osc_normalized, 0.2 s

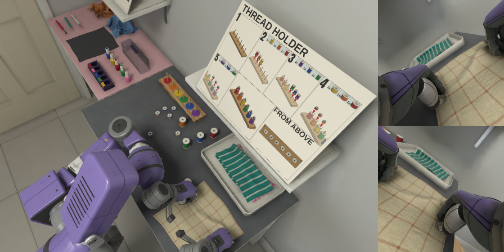R 488 -251 14, 3 0 -100, 100 -6 3, 11, tips 15 36 123, 21 61 125, 4 62 125, -13 63 122. L 499 -66 14, 3 -1 -100, -100 5 -3, 7, tips 16 -38 123, 21 -59 125, 4 -62 125, -13 -57 122. Base. Camera 274 -368 1081, 34 45 -83, 79 -61 0

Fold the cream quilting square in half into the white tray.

[0.000, 0.000, 0.000, 0.000, 0.000, 0.000, 0.55, -0.003, -0.008, 0.001, 0.000, 0.000, 0.000, 0.000, 0.000, 0.000, 0.000, -0.007, 0.000, 0.000, 0.000, 0.000, 0.000, 0.000, 0.000, 0.76, 0.000, 0.000, 0.000, 0.000, 0.000, 0.000, 0.000, 0.000, 0.000, 0.000, 0.000, 0.000, 0.000, 0.000, 0.000]
